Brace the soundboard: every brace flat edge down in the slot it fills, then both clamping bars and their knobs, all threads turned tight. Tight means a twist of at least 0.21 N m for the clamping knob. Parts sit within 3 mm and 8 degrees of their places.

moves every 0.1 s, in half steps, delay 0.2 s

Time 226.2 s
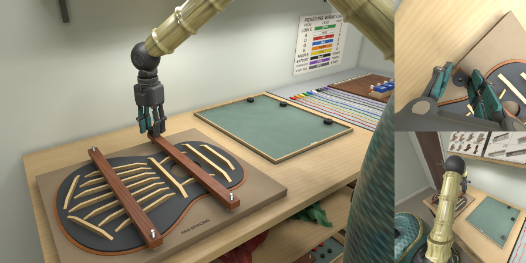C527 R462607469500600499587500451044e557483435

R500476500
R503454504
R521454520500494500503
R542470540500488500500
R557484562500482500500
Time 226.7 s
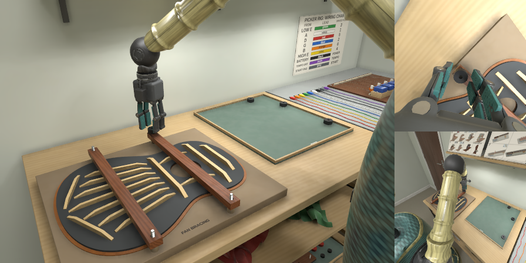C527 R462601470499600500587500451044e560480435

R569494571500478500500e557488555
R573498575500476500500e560492561
R574500578501476498500e559496559
R574502578501476498500
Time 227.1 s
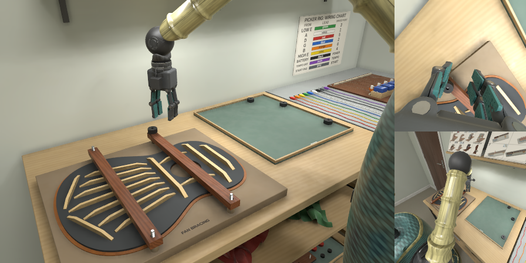C527 R476598484499600500593501464047e572477446

R575502576501476498500
R575502576500476500500
R573502575500476500500e564506554
R573502575501476498500e564510554
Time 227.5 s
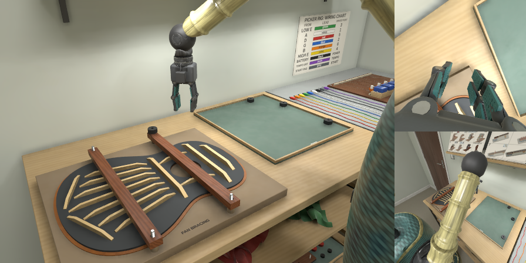C527 R492598501500600500598500482047e586476458

R574502578501476498500
R572502577501476498500
R573502575500476500500
R573502575500476500500e564518545
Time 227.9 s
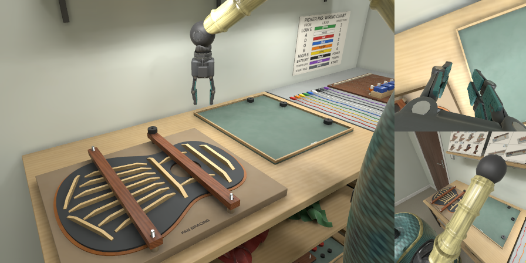C527 R509599519500600500600500501047e600479469

R575502576501476498500e565522544
R572504577501476498500
R572504577500476500500
R573502575500476500500
